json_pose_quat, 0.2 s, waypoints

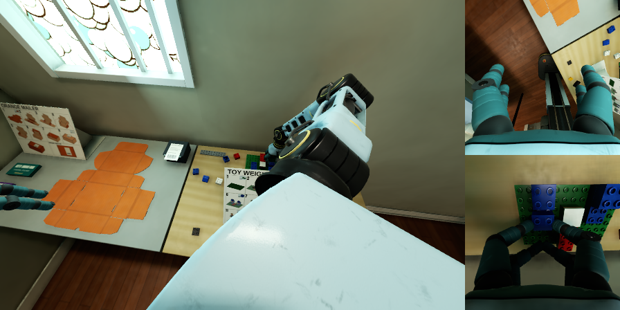R 223 -584 838, 2 2 -100, 87 49 3, 24, tips 19 -19 129, 19 21 130, -19 5 125, -19 -5 125. L 458 152 1266, 0 0 -100, 0 -100 0, 112, tips 19 66 131, 19 -66 131, -19 -66 131, -19 66 131. Base. Head -52 54. Camera 98 -60 1562, 36 -46 -81, -79 -62 0
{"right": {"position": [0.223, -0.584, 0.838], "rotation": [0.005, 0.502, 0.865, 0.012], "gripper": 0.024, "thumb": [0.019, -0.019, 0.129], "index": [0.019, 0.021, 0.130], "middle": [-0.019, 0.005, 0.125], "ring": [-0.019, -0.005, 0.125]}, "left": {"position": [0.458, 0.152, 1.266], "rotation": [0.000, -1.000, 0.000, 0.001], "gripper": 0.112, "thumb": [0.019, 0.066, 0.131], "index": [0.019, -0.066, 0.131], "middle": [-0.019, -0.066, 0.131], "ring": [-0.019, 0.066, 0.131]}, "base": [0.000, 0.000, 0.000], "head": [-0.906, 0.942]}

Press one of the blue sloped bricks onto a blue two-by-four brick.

{"right": {"position": [0.222, -0.584, 0.838], "gripper": 0.009, "thumb": [0.019, 0.010, 0.115], "index": [0.019, -0.024, 0.100], "middle": [-0.019, -0.021, 0.107], "ring": [-0.019, 0.021, 0.106]}, "head": [-0.904, 0.941]}
